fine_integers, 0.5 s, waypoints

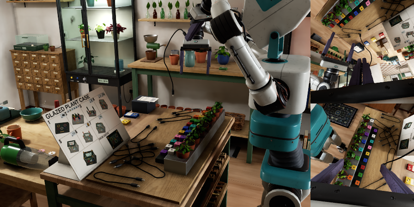R 455 -134 319, -10 45 -88, 98 21 0, 120. L 441 -9 509, 57 -34 -74, 48 88 -4, 4. Base. Camera -57 1386 721, 41 -85 -33, -90 -43 -3
45477,-13424,31855,-17153,-21267,-4210,12000,44062,-851,50912,5867,23570,-2724,351,0,0,0

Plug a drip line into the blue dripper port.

47433,-7241,31846,-17158,-21265,-4255,12000,38898,5670,54484,6141,22940,-2560,35,-5,1,0
